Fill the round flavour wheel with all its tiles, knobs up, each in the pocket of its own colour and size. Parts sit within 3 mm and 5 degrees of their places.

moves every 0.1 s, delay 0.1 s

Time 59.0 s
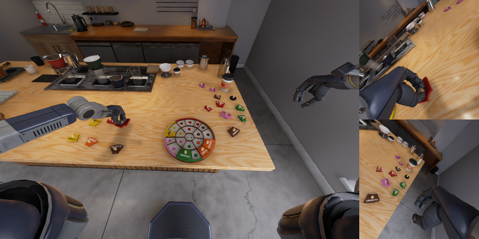C549 R616573338500600500504500600020t515529624i524564625m506564625r490540566l479539560e618577259 L417622355500600500488500401006t515464624i523442625m506443625r490459565l479461558e372547265

L518498498500502500500
L534498498500503500500
L548499498500505500500e509502526
L554500498500508500500e514502533
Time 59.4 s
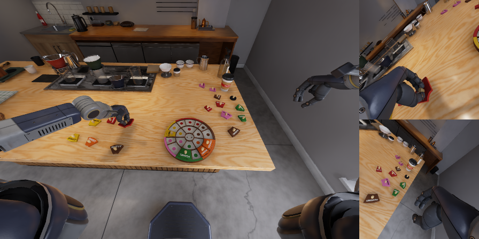C549 R616573338500600500504500600020t515529624i524564625m506564625r490540566l479539560e618577259 L425621355500600500485500401006t515464624i523442625m506443625r490459565l479461558e374548269

L556499497500509500500e516503534
L557499497501511500500e518505534
L556500497501512500500e522506535
L556499497500513500500e523504534
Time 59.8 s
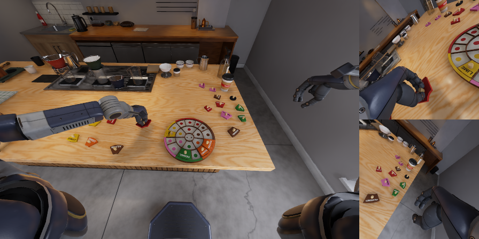C549 R616573338500600500504500600020t515529624i524564625m506564625r490540566l479539560e618577259 L450622354500600500472500404006t515464624i523442625m506443625r490459565l479461558e380549283

L556499497500514500500e527503534
L555500497500513499500e529505532
L556500497500512499500e533506531
L556500497500512500500e536507530
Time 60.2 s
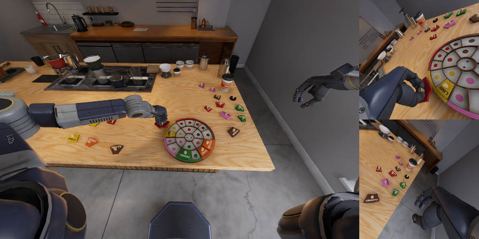C549 R616574338500600500504500600020t515529624i524564625m506564625r490540566l479539560e618577259 L475622353500600500453500412006t515464624i523442625m506443625r490459565l479461558e392552298

L555501497500510500500e539507528
L552503497500508499500e539507524
L547505497501506499500e538507520
L533504497501504500500
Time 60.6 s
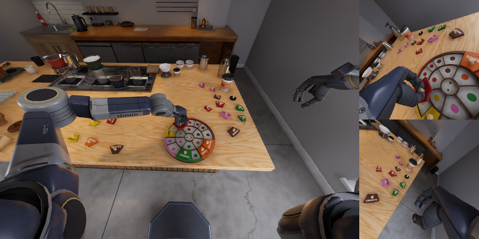C549 R616573338500600500504500600020t515529624i524564625m506564625r490540566l479539560e618577259 L500623352500600499439500420006t515464624i523442625m506443625r490459565l479461558e409554311

L518503498
L506501499
hold
hold
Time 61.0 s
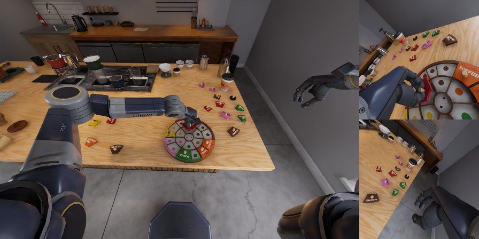C549 R616573338500600500504500600020t515529624i524564625m506564625r490540566l479539560e618577259 L510624351499600500437500423006t515464624i523442625m506443625r490459565l479461558e418555314

L499499499
hold
hold
hold
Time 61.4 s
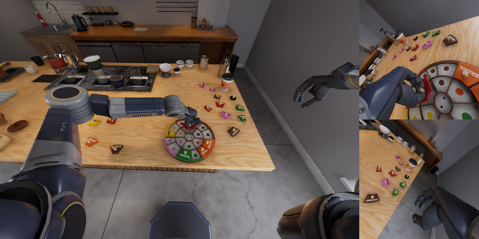C549 R616573338500600500504500600020t515529624i524564625m506564625r490540566l479539560e618577259 L510624351500600500437500423006t515464624i523442625m506443625r490459565l479461558e418555315

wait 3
L498499499
hold
L498499499
hold
hold
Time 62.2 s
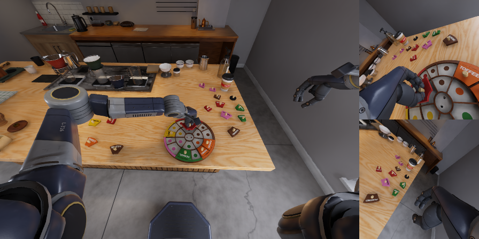C549 R616573338500600500504500600020t515529624i524564625m506564625r490540566l479539560e618577259 L510624351500600500437500423006t515464624i523442625m506443625r490459565l479461558e417555314

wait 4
L499501498501500499500
L499503497503500499500
L499507497
L499509498502500500500
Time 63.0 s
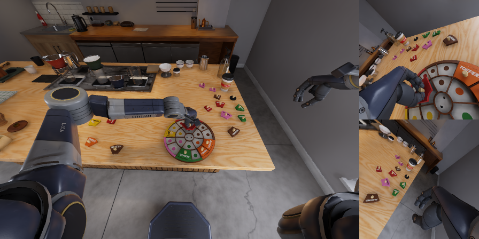C549 R616573338500600500504500600020t515529624i524564625m506564625r490540566l479539560e618577259 L510625351501600502437502423006t515464624i523442625m506443625r490459565l479461558e417556314

L499510499
L499509498
L499508499
L499507499
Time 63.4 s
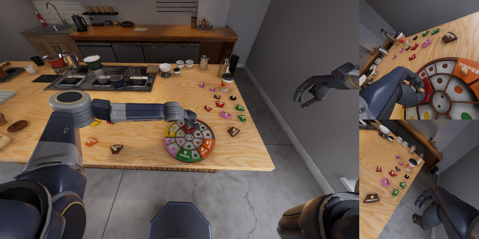C549 R616573338500600500504500600020t515529624i524564625m506564625r490540566l479539560e618577259 L510629351500600504437503423006t515464624i523442625m506443625r490459565l479461558e417560314

L499505499e500502500
L499504499e500501500
L499503499e500502500
L499502499e500502500
